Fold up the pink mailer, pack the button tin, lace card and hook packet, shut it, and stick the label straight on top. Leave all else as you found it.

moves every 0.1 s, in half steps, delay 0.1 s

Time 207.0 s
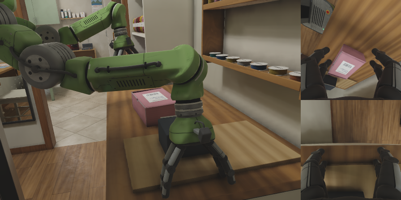C519 R520582353506597476402501481126t518426646i518574647m482569649r482426646e440517379 L472545503515598487567499574105t518560647i518439646m482439647r482561647e394505484

R483498503502508502500m500512494
R490484488m500514494
R495454485m500513494
R499424484m500505498r500499500
R499414484m500495502
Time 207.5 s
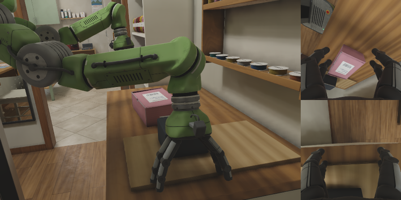C519 R518573351504597476401500484126t518426646i518574647m482582643r482427647e439515378 L472545504516598486567500574105t518560647i518439646m482439647r482561647e394505484

R501414484m500493504
R503414486m500493503
R500426490
R499458496
hold
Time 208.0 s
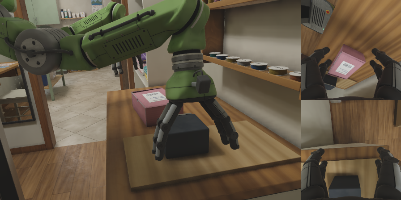C519 R518555347504597476401500484126t518426646i518574647m482574647r482426647e441508377 L472545503516598486567500574105t518560647i518439646m482439647r482561647e394505484

hold
hold
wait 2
R494496499 L498500502
L497500503
hold
